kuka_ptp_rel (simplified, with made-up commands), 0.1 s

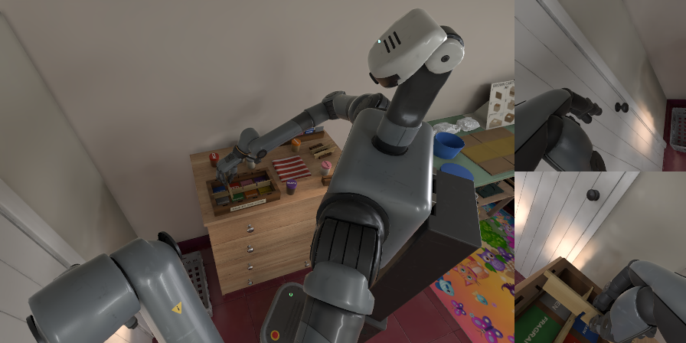R joints 34 59 -63 105 56 -30 5, 549 -142 89, 4 6 -100, 64 76 7, 0, tips 17 39 123, 24 54 125, 6 53 124, -13 35 64. L joints -11 61 49 133 76 -101 17, 397 458 457, 0 0 -100, -100 0 0, 96, tips 17 13 122, 29 -106 123, 6 -107 125, -18 -107 121. Torso joints 926. Base. Camera 116 473 920, 30 -63 -72, -89 -45 2

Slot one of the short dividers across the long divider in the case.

R: PTP_REL {A1 -0.10, A2 -0.31, A3 -0.09, A4 -0.21, A5 -0.41, A6 0.05, A7 0.18}
L: PTP_REL {A1 -0.02, A2 -0.03, A3 0.02, A4 -0.03, A5 -0.01, A6 0.01, A7 -0.06}
